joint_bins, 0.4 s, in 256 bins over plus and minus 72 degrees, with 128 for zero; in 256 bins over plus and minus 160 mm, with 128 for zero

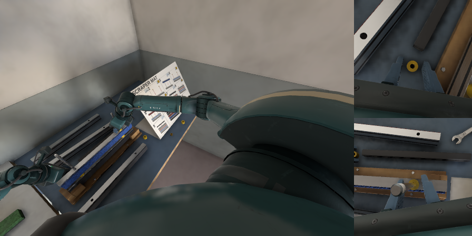R joints 56 31 -66 84 -126 62 13, 590 -108 122, 42 28 -86, 56 -83 0, 34. L joints 64 29 -93 59 -84 37 -33, 597 145 15, 29 -42 -86, -82 -58 0, 38. Torso joints 436. Base. Camera 89 -54 606, 53 -46 -71, -66 -75 0

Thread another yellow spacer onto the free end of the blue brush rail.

128 128 128 128 128 128 128 78 128 128 128 128 127 128 130 36 128 128 128 128
